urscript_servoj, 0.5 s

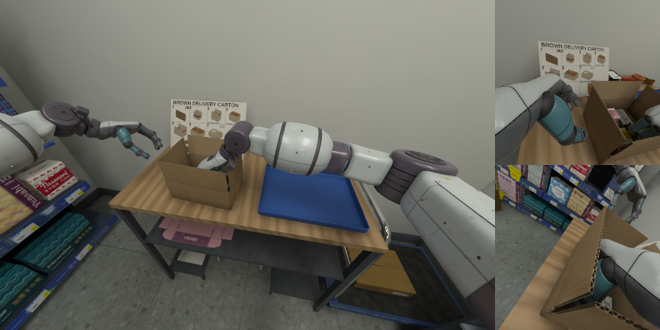R joints 103 29 -81 101 80 -59 -3, 685 101 67, -2 -3 -100, 29 96 -4, 49, tips 22 22 153, 30 92 155, 6 92 155. L joints 108 66 -80 84 123 -51 4, 803 347 181, -16 -62 -77, -97 25 0, 55, tips 22 -21 153, 29 -96 154, 5 -96 154. Torso joints 430. Base. Camera 224 -5 536, 79 -4 -61, -6 -100 0
servoj([1.8061, 0.5066, -1.4148, 1.7633, 1.3994, -1.0364, -0.0503]) # right
rq_move(150) # right
set_thumb([0.022, 0.022, 0.153]) # right
set_index([0.030, 0.092, 0.155]) # right
set_middle([0.006, 0.092, 0.155]) # right
servoj([1.8853, 1.1468, -1.3998, 1.4696, 2.1529, -0.8910, 0.0663]) # left
rq_move(138) # left
set_thumb([0.022, -0.021, 0.153]) # left
set_index([0.029, -0.096, 0.154]) # left
set_middle([0.005, -0.096, 0.154]) # left
set_torso([0.430])
set_base([0.000, 0.000, 0.0000])

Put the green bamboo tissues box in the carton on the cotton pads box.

servoj([1.8069, 0.5063, -1.4146, 1.7637, 1.3989, -1.0378, -0.0497]) # right
rq_move(140) # right
set_thumb([0.021, 0.020, 0.153]) # right
set_index([0.030, 0.094, 0.155]) # right
set_middle([0.006, 0.094, 0.155]) # right
set_thumb([0.022, -0.020, 0.153]) # left
set_index([0.030, -0.095, 0.154]) # left
set_middle([0.006, -0.096, 0.154]) # left
set_base([0.000, 0.000, 0.0001])
